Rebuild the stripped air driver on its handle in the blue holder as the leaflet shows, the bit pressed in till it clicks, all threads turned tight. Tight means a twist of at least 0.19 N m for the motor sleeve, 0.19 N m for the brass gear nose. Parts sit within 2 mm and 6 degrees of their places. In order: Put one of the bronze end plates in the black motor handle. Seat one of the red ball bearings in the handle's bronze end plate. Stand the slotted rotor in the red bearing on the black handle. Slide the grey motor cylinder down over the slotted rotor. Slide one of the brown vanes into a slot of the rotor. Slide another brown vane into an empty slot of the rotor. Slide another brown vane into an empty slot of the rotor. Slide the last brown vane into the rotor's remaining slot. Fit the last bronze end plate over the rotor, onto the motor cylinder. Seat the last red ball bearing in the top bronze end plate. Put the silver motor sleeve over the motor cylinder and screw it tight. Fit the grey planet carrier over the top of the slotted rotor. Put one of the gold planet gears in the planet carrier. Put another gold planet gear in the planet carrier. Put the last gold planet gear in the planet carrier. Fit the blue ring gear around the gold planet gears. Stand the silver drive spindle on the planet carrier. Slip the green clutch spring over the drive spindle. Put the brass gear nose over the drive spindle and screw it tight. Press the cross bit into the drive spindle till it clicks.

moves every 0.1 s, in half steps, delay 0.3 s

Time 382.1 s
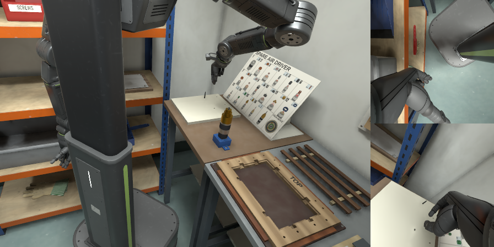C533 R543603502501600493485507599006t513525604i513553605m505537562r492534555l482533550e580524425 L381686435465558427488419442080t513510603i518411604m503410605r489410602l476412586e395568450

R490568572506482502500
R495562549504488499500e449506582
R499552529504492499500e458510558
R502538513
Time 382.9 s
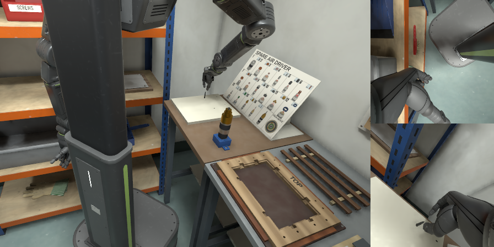C533 R540624528500600499462501593010t512523604i513556605m505537562r492534556l482533550e565528456 L381686435465558427488419442080t513510603i518411604m503410605r489410602l476412586e395568450

hold
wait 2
R499498497
hold
hold
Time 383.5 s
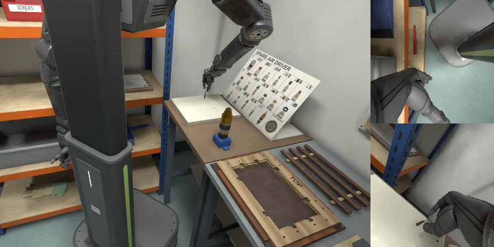C533 R540625529500600500463500593010t512523604i513556605m505537562r492534556l482533550e564529457 L381686435465558427488419442080t513510603i518411604m503410605r489410602l476412586e395568449

R499510496
R499520496
R497530495e483532493
R499532496
R499530496
R499524497
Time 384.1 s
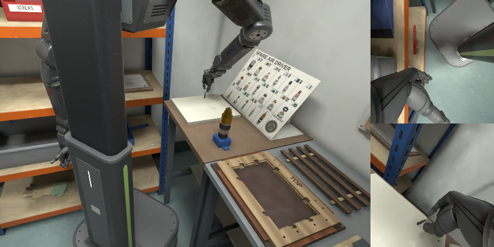C533 R540626528500600500463500593010t512523604i513556605m505537562r492534556l482533550e564530457 L381686435465558427488419442080t513510603i518411604m503410605r489410602l476412586e395568449

hold
hold
hold
R501500498
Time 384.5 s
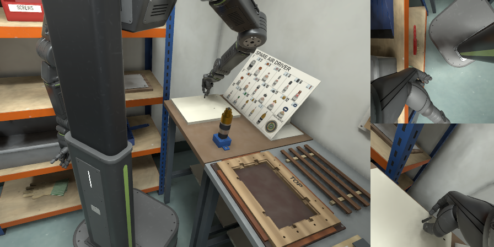C533 R540631528500600499462500593010t512523604i513556605m505537562r492534556l482533550e561536455 L381686435465558427488419442080t513510603i518411604m503410605r489410602l476412586e395568450

hold
hold
hold
Rt500505500i500496500
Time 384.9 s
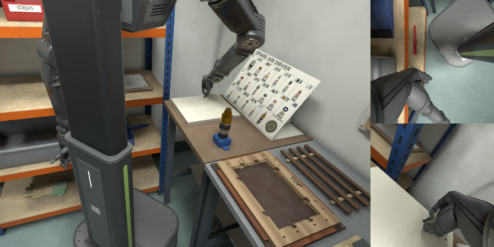C533 R540632528500600500463500593010t512523604i513556605m505537562r492534556l482533550e560537455 L381686435465558427488419442080t513510603i518411604m503410605r489410602l476412586e395568450

hold
Rt500505500i500495500
Rt500505500i500495500
Rt500504500i500495500
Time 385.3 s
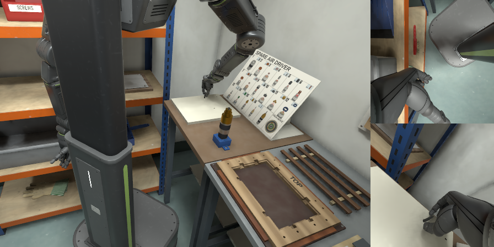C533 R540632528500600500463500593007t512525604i513554605m505537562r492534556l482533550e560537455 L381686435465558427488419442080t513510603i518411604m503410605r489410602l476412586e395568450

Rt500504500i501495500
Rt500505500i501495500
Rt500501500i500497500
Rt501505498i501494498m500500499r500500499l500500499
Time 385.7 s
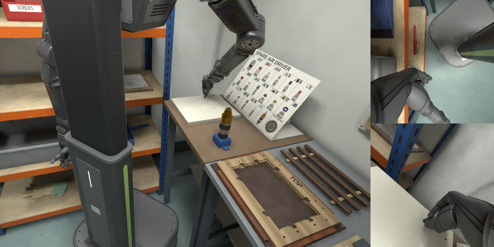C533 R540632528500600500463500593000t513531605i513548606m505537562r492534556l482533550e560537455 L381686435465558427488419442080t513510603i518411604m503410605r489410602l476412586e395568450

Rt501507497i501492496m500500497r500500497l500500498
R499494497t501508497i501493497l501500498
R499482497t501510497i502492497m500500497l501500498
R499464496502494501500m500500497r500500498l501500498e523476495
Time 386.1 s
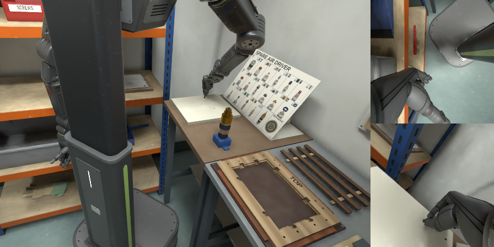C533 R540632528500600500463500593000t513531605i513546606m505537562r492534555l482533550e560537455 L381686435465558427488419442080t513510603i518411604m503410605r489410602l476412586e395568450

R500444494500488500500t501509498r500500498l500500498e535468484
R500426481500476500500e546462468
R503412463500466500500i500491497m500500497r500500498l500500498e556454455
R507406439500458500500
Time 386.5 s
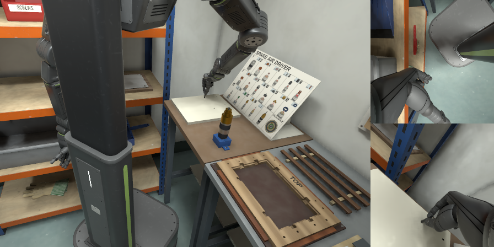C533 R540629528500600500461500592000t513533604i515546606m505537558r492534552l483533547e562535455 L381686435465558427488419442080t513510603i518411604m503410605r489410602l476412586e395568450

R509404419499454502500
R511410401499452502500
R511418386497452501500m500501499r500501499l500501499
R511426378497452501500
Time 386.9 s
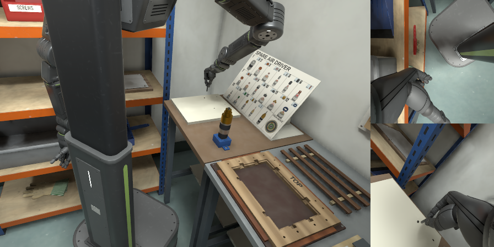C533 R541615521501600500444500583000t512533605i513546606m505537555r492534550l482533545e571527448 L381686435465558427488419442080t513510603i518411604m503410605r489410602l476412586e395568450

R513434372497456501500
R514440368497458501500e527456393
R515446366497460501500r500501499l500501500e520456391
R514452364497464503500e512456390
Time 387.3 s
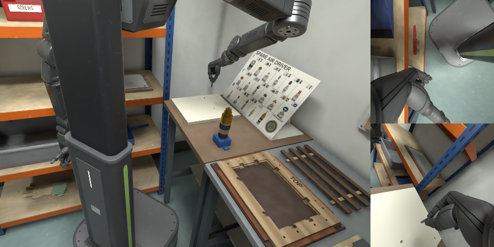C533 R543603505501600500426501568000t512533605i514546606m505538554r492534549l482534544e580519432 L381686435465558427488419442080t513510603i518411604m503410605r489410602l476412586e395568450

R514456364497466503500
R514462362497470501500
R514466362497472501500
R514472362497474501500
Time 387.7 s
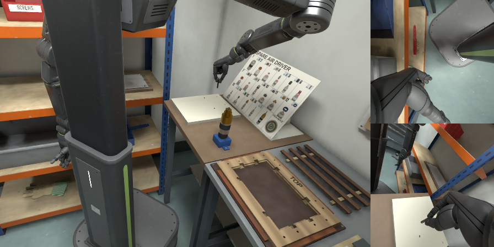C533 R546593480501600500412501547000t512533605i514546606m505538554r492535548l482535544e584512413 L381686435465558427488419442080t513510603i518411604m503410605r489410602l476412586e395568450

R513478366497478501500
R513486374497482501500
R512496390497486501500
R510508415497488501500
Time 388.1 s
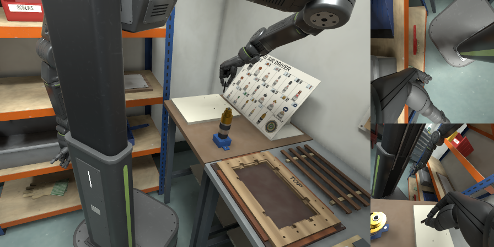C533 R549587460501600500406501534000t512533605i514546606m505538554r492535548l482535544e582505393 L381686435465558427488419442080t513510603i518411604m503410605r489410602l476412586e395568450

R505522443
R503524470
R500516487498498499500
hold
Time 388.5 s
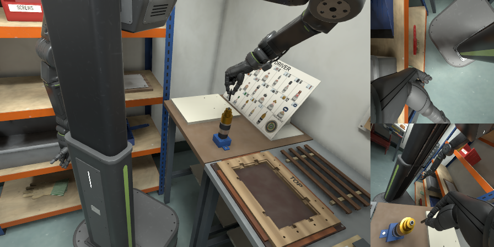C533 R551587440500600500403500524000t512533605i514546606m505538554r492535548l482535544e577499379 L381686435465558427488420442080t513510603i518411604m503410605r489410602l476412586e395568450

hold
R498500499
hold
hold
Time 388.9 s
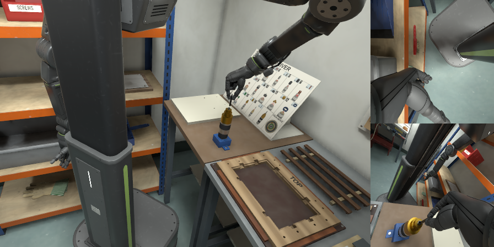C533 R552589437500600499403500523000t512533605i514546606m505538554r492535548l482535544e576499378 L381686435465558427488419442080t513510603i518411604m503410605r489410602l476412586e395568450

R497502501
R497504501499498502500
R498506499499496502500
R500506500
R498506499
R498504499498498499500
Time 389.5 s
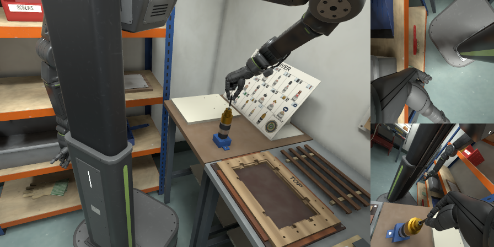C533 R551590437500600499403500523000t512533605i514546606m505538554r492535548l482535544e577499379 L381686435465558427488419442080t513510603i518411604m503410605r489410602l476412586e395568450

R498506499
R497506501
R497508501500500500500
R499506502t502509497
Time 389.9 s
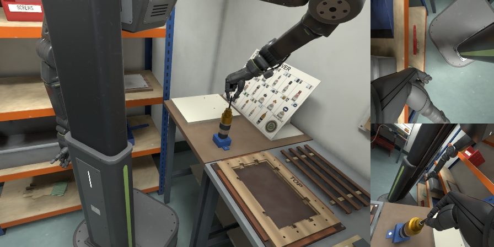C533 R551591437500600499402500521000t512533605i514546606m505538554r492535548l482535544e577500380 L381686435465558427488419442080t513510603i518411604m503410605r489410602l476412586e395568450

hold
R500504500
hold
hold
